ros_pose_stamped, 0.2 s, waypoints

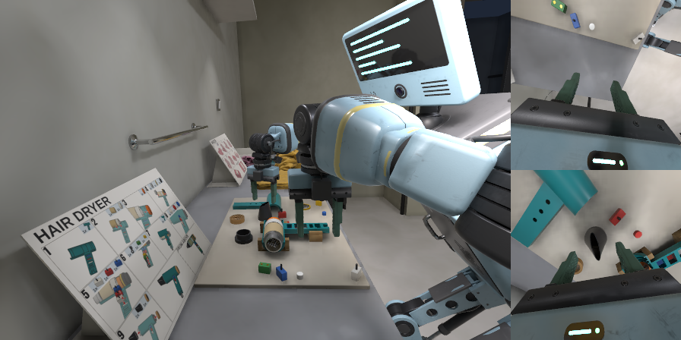R 614 -145 95, 0 0 -100, -94 35 0, 70. L 428 270 184, -1 0 -100, -99 -13 1, 58. Base. Camera 441 748 424, 21 -95 -23, -98 -21 -5
right_pose: {position: {x: 0.6139, y: -0.1452, z: 0.0951}, orientation: {x: -0.569, y: 0.822, z: 0.001, w: 0.003}}
right_gripper: {position: 0.0700}
left_pose: {position: {x: 0.4280, y: 0.2703, z: 0.1842}, orientation: {x: 0.752, y: -0.659, z: -0.002, w: 0.004}}
left_gripper: {position: 0.0576}
base: {forward: 0.0000, left: 0.0000, turn_left: 0.000}

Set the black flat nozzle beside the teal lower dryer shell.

right_pose: {position: {x: 0.6139, y: -0.1452, z: 0.0821}, orientation: {x: -0.566, y: 0.825, z: 0.001, w: 0.003}}
left_pose: {position: {x: 0.4280, y: 0.2700, z: 0.1841}, orientation: {x: 0.752, y: -0.660, z: -0.002, w: 0.005}}
